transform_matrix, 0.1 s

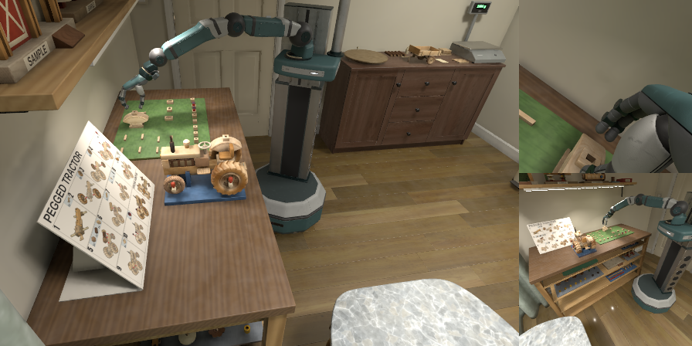R 606 -602 946, 19 1 -98, 48 -87 9, 40, tips 15 19 124, 23 74 126, 7 75 125. Base. Camera 1676 298 1560, -77 -22 -59, -31 95 4
matrix: 0.854 0.484 0.189 0.606 0.492 -0.871 0.009 -0.602 0.169 0.085 -0.982 0.946; gripper: 0.040; thumb: 0.015 0.019 0.124; index: 0.023 0.074 0.126; middle: 0.007 0.075 0.125
base: 0.000 0.000 0.000

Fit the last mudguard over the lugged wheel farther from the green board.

matrix: 0.855 0.483 0.188 0.606 0.491 -0.871 0.008 -0.603 0.168 0.086 -0.982 0.943; index: 0.023 0.075 0.126
